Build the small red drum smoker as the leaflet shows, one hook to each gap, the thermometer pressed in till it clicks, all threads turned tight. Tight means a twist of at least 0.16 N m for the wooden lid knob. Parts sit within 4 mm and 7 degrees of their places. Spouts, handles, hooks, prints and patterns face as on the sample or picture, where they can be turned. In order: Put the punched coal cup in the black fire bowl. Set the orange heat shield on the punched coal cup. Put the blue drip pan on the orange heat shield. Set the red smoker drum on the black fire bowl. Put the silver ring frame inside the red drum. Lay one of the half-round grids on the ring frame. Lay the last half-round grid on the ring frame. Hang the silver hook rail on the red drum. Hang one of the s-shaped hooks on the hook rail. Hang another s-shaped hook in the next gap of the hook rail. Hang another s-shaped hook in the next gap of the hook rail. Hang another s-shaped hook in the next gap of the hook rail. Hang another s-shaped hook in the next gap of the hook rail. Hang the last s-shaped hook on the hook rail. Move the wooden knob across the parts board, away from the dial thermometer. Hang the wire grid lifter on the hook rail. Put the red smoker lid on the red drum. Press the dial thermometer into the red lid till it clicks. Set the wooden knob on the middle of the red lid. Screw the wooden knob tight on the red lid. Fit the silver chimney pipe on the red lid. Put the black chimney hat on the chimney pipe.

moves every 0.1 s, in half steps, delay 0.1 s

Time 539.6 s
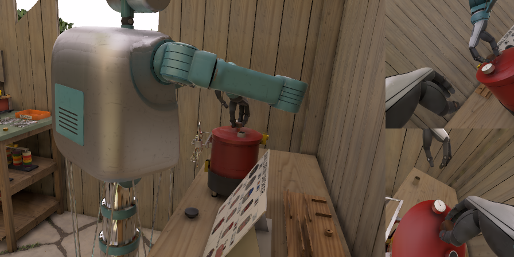C517 R553579543500600501574499567025t515527624i521566625m504568625e571535461 L551570597543587475425550543021t515471625i521436625m504435625e451556591

R500500497499490499500t500499500i500501500m500501500
R500502497497450500500e509482458
R499502499499414501500t499498500i500502500m500502500
R500500497500398500500t499498500i500502500m500502500
R500500497500398500500t499497500i500503500m500504500e505470445
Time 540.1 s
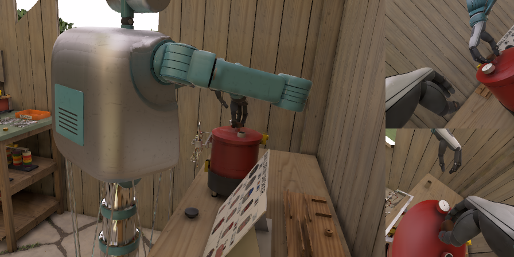C517 R553579543500600499544500590029t516525624i521569625m504570625e572533456 L551570597543587475425550543021t515471625i521436625m504435625e451556591

R500498497500402500500m500503500
R501498501501406501500t500498500
R501498501501408501500i500501500
R501498501501408501500t500499500i500501500m500499500
R501500499501404501500t500499500
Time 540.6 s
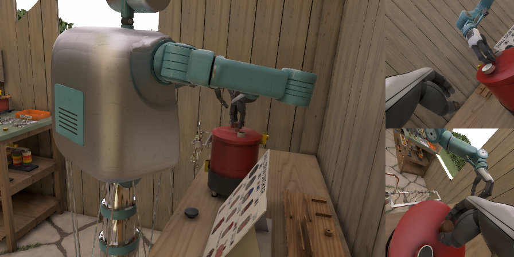C517 R553579542501600500460501592035t515522624i521571625m503573625e573529450 L551570597543587475425550543021t515471625i521436625m504435625e451556591

R500500500500398500500t500504500i500495500m501495500
R500500500500390500500i500495500m501495500
R500500500500404500500m500495500e488502582
R500498500500436500500t500501500i500500499m500500499
Rt500506499i500498499m500500499
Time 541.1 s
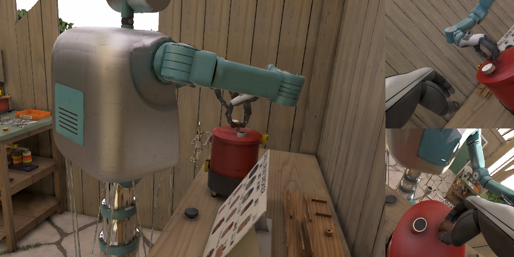C517 R553579542499600500404499529028t516524624i521568625m504568626e571532467 L551570597543587475425550543021t515471625i521436625m504435625e451556591

R500500500501506499500t500511498i500495499m500498499
R499502501501542499500t500512497i500494499
R499502501499580499500t500512497i499493498m500496499e512494429
R500502500500600500500t501512497i499492498m500495499
R500500500501604501500
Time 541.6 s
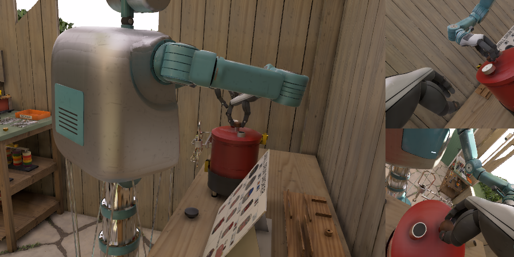C517 R553579542501600500419501559026t515527624i521567625m504568625e572531463 L551570597543587475425550543021t515471625i521436625m504435625e451556591

R500500500501600501500
R500502500500594500500
R499502499500588500500e497508477
R499502499500590500500
R500502500500596500500
